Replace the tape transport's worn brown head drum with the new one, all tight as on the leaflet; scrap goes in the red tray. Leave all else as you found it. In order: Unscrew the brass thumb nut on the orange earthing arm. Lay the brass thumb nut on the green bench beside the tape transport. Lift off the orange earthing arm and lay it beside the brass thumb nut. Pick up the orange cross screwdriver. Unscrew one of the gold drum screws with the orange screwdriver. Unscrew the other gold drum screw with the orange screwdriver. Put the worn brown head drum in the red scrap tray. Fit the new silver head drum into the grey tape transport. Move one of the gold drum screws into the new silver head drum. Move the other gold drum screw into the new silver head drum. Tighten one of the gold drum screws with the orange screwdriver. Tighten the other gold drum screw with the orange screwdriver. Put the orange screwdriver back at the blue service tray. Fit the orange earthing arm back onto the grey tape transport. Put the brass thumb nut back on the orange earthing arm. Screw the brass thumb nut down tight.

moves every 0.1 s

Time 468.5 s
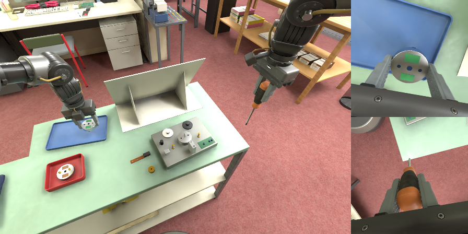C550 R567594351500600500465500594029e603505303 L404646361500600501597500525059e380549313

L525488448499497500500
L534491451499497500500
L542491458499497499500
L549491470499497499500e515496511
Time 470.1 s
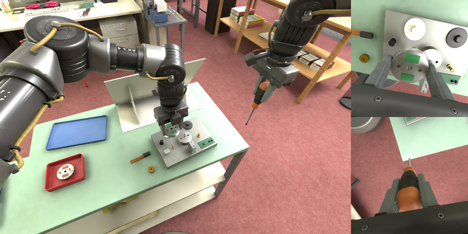C550 R567594351500600500465500594029e603505303 L497633346500600500590500543059e441542329

L540504509501497500500
L525510506
L514514503500499500500
L505512501
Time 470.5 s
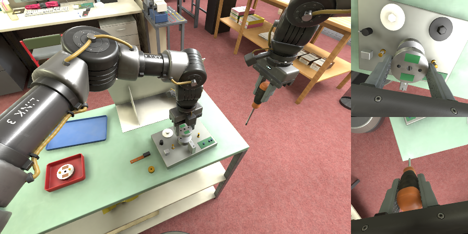C550 R567594351500600500465500594029e603505303 L507638349500600500589501546059e455546327

L500506500
L499502500
hold
hold
L500500500
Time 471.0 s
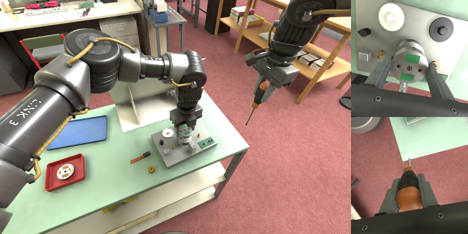C550 R567594351500600500465500594029e603505303 L507639349500600500589500546059e456547327

L500501500
L500505500
L500508500
L500510500
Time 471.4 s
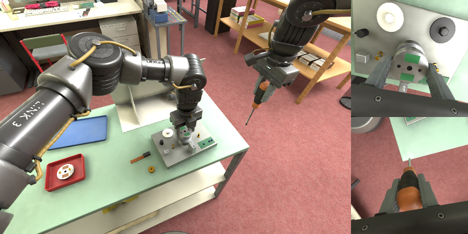C550 R567594351500600500465500594029e603505303 L508642349500600500589500546059e456549327

L499511500
L499511500
L500510500
L500507500500499500500
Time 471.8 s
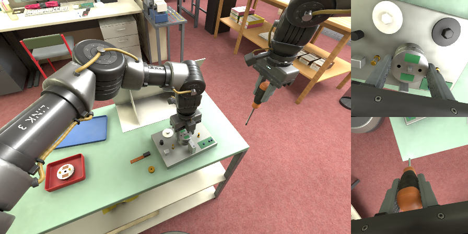C550 R567594351500600500465500594029e603505303 L508647349500600500589500546059e457552326

hold
L499501500
hold
hold
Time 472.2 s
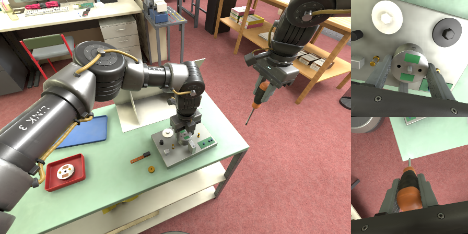C550 R567594351500600500465500594029e603505303 L508647349500600500589500546059e457553327

L499501500500500500513
hold
hold
hold
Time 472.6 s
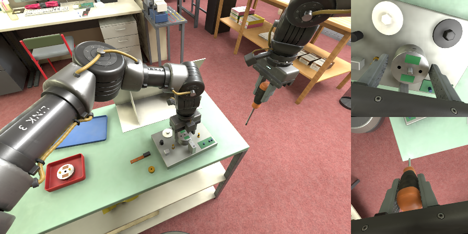C550 R567594351500600500465500594029e603505303 L507648349500600500589500546072e456553326

L501492499
L500478499500499500500e497482502
L491469497500494500500e486475503
L475469493500486500500e472470504
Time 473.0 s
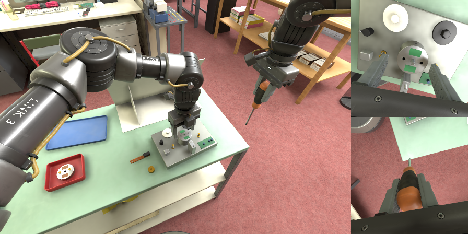C550 R567594351500600500465500594029e603505303 L505638348500600500585500552072e453546327

L459479488500481500500e457477505
L447493484499479500500
L443505483499479500460
L441509483499478500460
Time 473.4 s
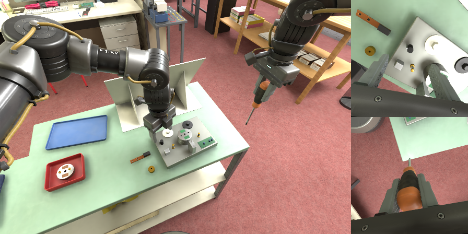C550 R568593351500600500465500594029e604505303 L482635341500600500565500576063e431542329

L442509482499478500460
L442509482500479500466
L442509482500479501500e445505487
L442508482499479501500e446505483
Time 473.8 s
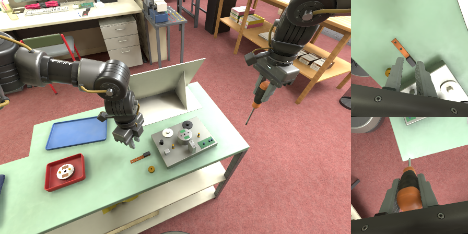C550 R567594351500600500465500594029e603505303 L456640334500600500536500593022e405546325

L442508483499479500500e447506478
L442509483500479500500e447505474
L442509482500479500500
L443509482499479500500
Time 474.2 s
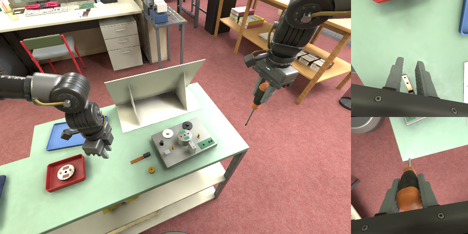C550 R567595351500600500465500594029e604505303 L430645326500600500504500600022e380549313

L443509483499479500500
L444509483500479500500
L448508484500481501500
L455506486500483501500
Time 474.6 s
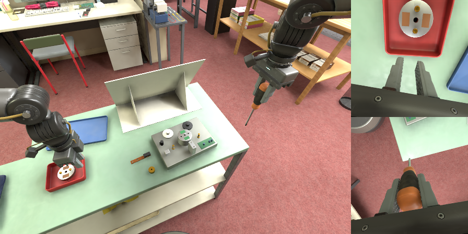C550 R568595351500600500465500594029e604505303 L407648319500600500474500597022e361552295

L464505490500487500500
L473504493500490500500
L483504495500493501500
L493504497
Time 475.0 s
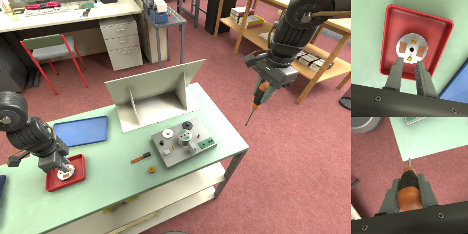C550 R568595351500600500465500594029e604505303 L396650316500600500461500592022e353554285

L499503499500500500500e500497501
Le501496502
hold
hold
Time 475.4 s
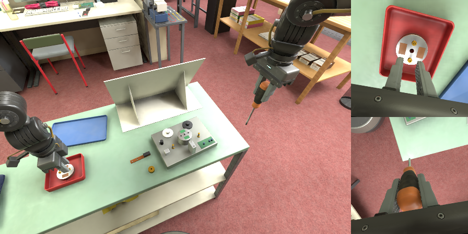C550 R567593351500600500465500594029e603505303 L396650316500600500461500592022e353552285

L500500500
L500505501
L501514501
L500516500
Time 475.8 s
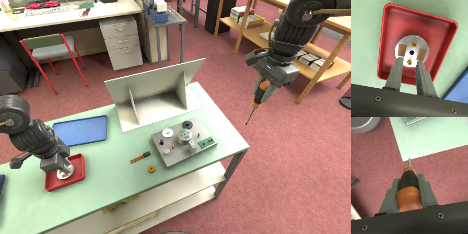C550 R567594351500600500465500594029e603505303 L396653316500600500461500592022e353553286

L500509500
L500503500500500500478
L500501500
hold
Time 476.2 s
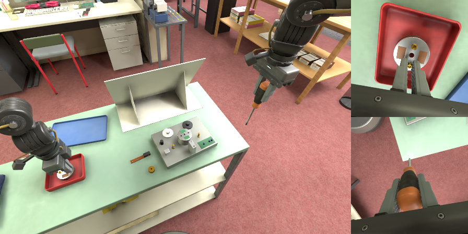C550 R567594351500600500465500594029e603505303 L396655316500600500461500592008e354555286

hold
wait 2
L500498500
L500495500
L500492500
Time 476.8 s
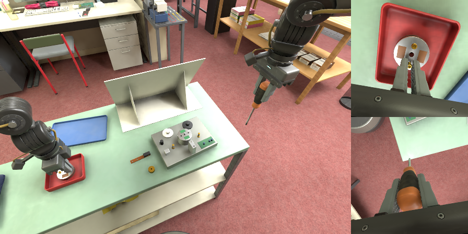C550 R568594351500600500465500594029e603505303 L396654316500600500461500592008e354554286

L500489500
L505484501
L513478503
L527477507500499500500
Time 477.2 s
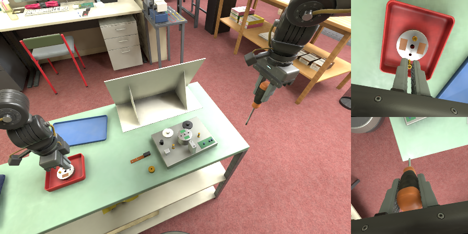C550 R568593351500600500465500594029e604505303 L399647317500600500461500592008e354551287

L544481513
L556487516499499500500e540491547
L561489518e548491549
L561490518500499500500e550493544
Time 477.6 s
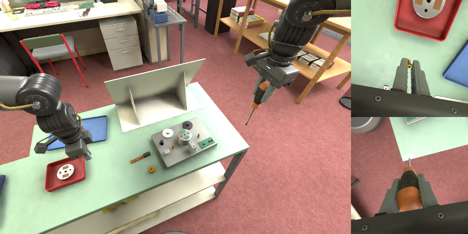C550 R567594351500600500465500594029e603505303 L421641323500600500460500592008e370547305

L562491517500498500500e555487541
L562490517e558483536
L563490518500499500500e561487531
L563491518e558493525
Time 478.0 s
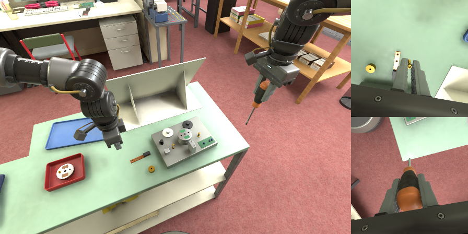C550 R568593351500600500465500594029e603505303 L449636331499600499458500591008e396541321

L562491518501499499500e558495519
L561491517e558492514
L561490517500499500500e562486510
L561490517500498500500e562490506
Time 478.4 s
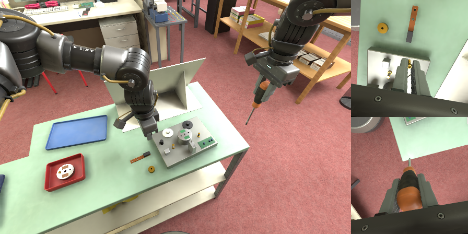C550 R568593351500600500465500594029e604505303 L476632339500600499456500590008e423537328

L561491517e559497502
L555496516e556500498
L544504513501499500500
L529512509
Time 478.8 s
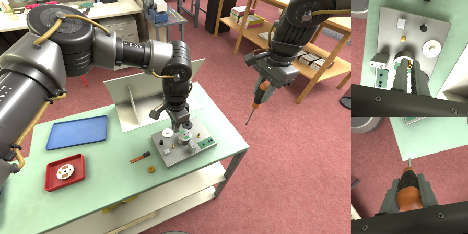C550 R567594351500600500465500594029e603505303 L500631346499600499454500589008e447538327

L513519504
L502519501
L498511500
L499505500
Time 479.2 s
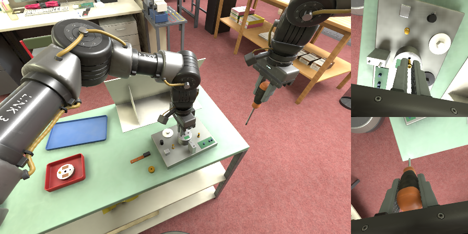C550 R568594351500600500465500594029e603505303 L504638347500600500454500589008e452543327

hold
L500500499
hold
hold
hold
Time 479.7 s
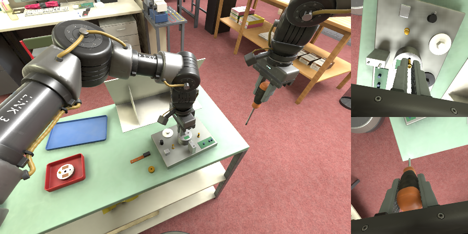C550 R567594351500600500465500594029e603505303 L504638347500600500454500589008e452543327

L499500499
hold
L499502499
L499503500
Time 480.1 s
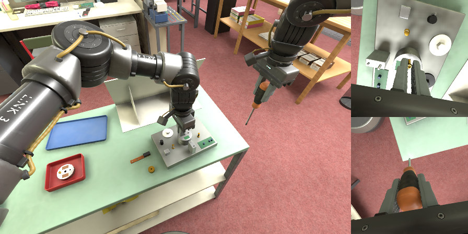C550 R567594351500600500465500594029e603505303 L503639347500600500454500589008e451544327

L499503500
L500503500
hold
L500501500
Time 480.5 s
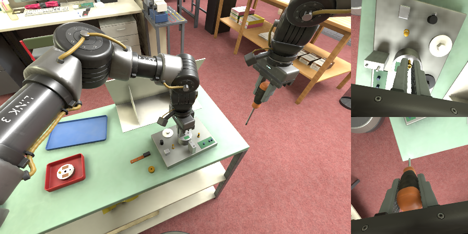C550 R567594351500600500465500594029e603505303 L503640347500600500454500589008e452545327

hold
hold
L500505499
L500510499
L500509500
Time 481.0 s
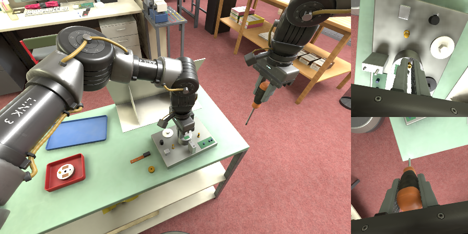C550 R567594351500600500465500594029e603505303 L503643347500600500454500589008e452546328

L500505500500500500512
hold
L499500500
hold
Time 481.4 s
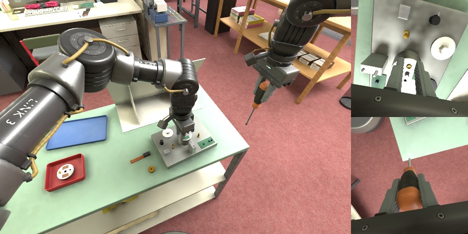C550 R567594351500600500465500594029e603505303 L503644347500600500454500589020e452547328

L500498500
L499485499
L495473498
L478477493e472481503
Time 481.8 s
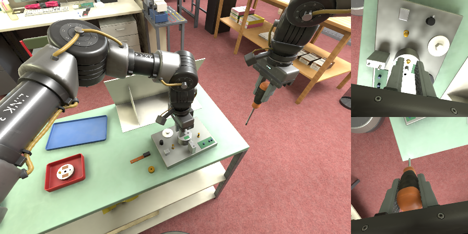C550 R567594351500600500465500594029e603505303 L501636346500600500454500589020e450543328

L458488488500501500503e455485504
L446498485e444493503
L441505483499501500500e441499500
L441508482499501500500e443501496
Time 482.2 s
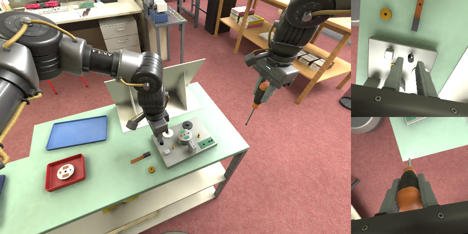C550 R568594351500600500465500594029e604505303 L478636339500600500456500590023e428540329

L442508482e444500492
L442508482500501500500
L440508482
L440509482499502500500
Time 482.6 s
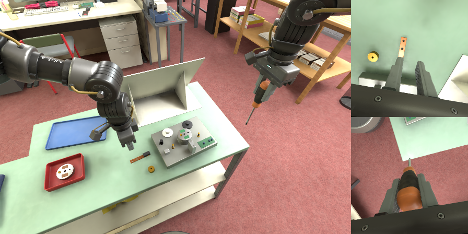C550 R567593351500600500465500594029e603505303 L452639332501600501457500590023e402540324

L441509482e446503477
L442508483500501501500e450503474
L442507483500501501500e449505469
L442508482e449504464
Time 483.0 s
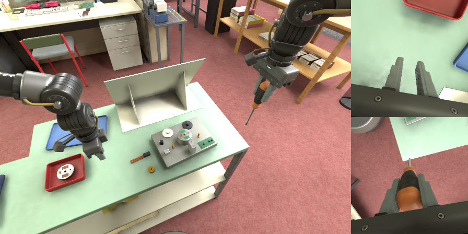C550 R567594351500600500465500594029e603505303 L426643324500600500459500591023e378543312

L442508482500501500500e451507459
L442508483e451514453
L445508484500501500500
L451507485
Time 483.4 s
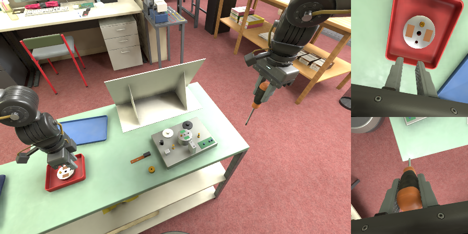C550 R568594351500600500465500594029e604505303 L402647317501600500460500592023e358548292

L458506487500501501500
L469504491
L478503494
L488504496
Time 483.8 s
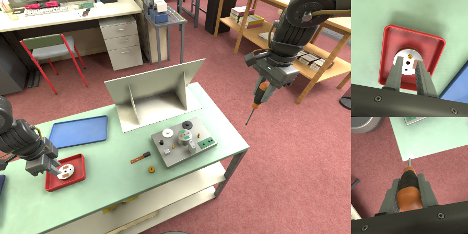C550 R568594351500600500465500594029e604505303 L389649313500600500461500592023e349549279

L496504499
hold
hold
L500500500
hold
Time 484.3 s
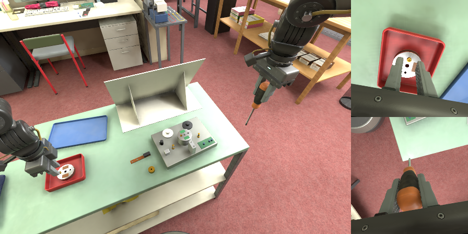C550 R567594351500600500465500594029e603505303 L388650313500600500461500592023e349550278

L500501499
L500509500
L500516500e502512502
L500513499
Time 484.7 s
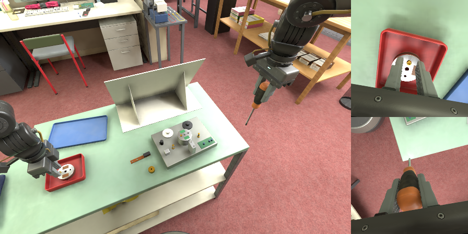C550 R567594351500600500465500594029e603505303 L388654313500600500461500592023e349552279

L500506499500501500477
L500502500
hold
hold
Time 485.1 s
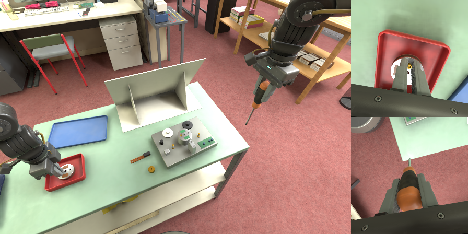C550 R567594351500600500465500594029e603505303 L388655313500600500462500592008e349553279

hold
hold
L500499500
L500497500
L500494500
